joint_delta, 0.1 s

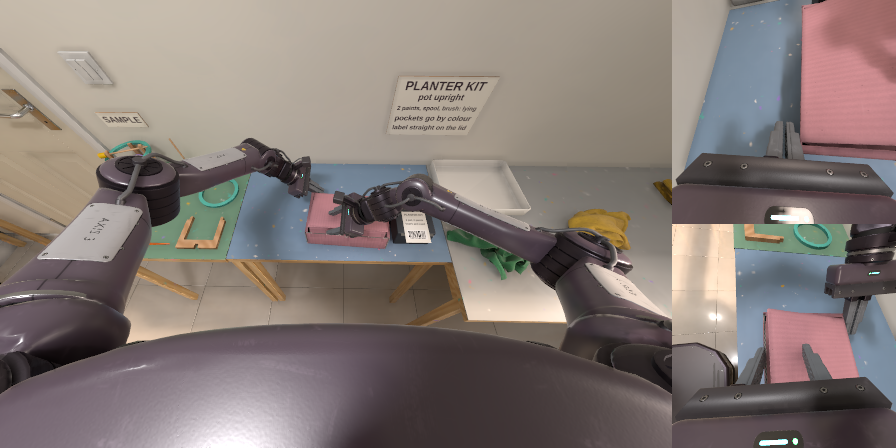R joints 49 39 -70 101 -47 -17 39, 487 12 107, 24 60 -77, 97 -9 24, 52. L joints 76 19 -112 46 -28 37 36, 650 58 59, 11 -65 -75, -97 8 -21, 3. Torso joints 769. Base. Head 0 58. Camera 125 0 685, 52 0 -85, 0 -100 0

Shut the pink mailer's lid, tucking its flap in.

R518481497459456549541507 L498503502505501498501504
